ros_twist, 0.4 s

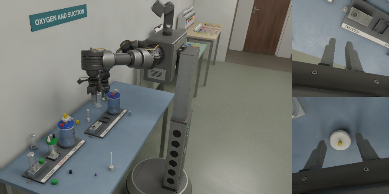R 570 -96 27, -1 0 -100, 77 -64 0, 60. L 358 399 282, 0 0 -100, 20 -98 0, 21. Base. Camera -400 1608 1052, 30 -84 -46, -93 -36 6

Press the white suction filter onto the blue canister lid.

right_twist: {linear: {x: 0.001, y: -0.001, z: -0.017}, angular: {x: 0.00, y: 0.00, z: 0.00}}
right_gripper: {position: 0.060}
left_twist: {linear: {x: 0.001, y: 0.000, z: 0.002}, angular: {x: 0.00, y: 0.00, z: 0.00}}
left_gripper: {position: 0.021}
cmd_vel: {linear: {x: 0.000, y: 0.000}, angular: {z: 0.000}}
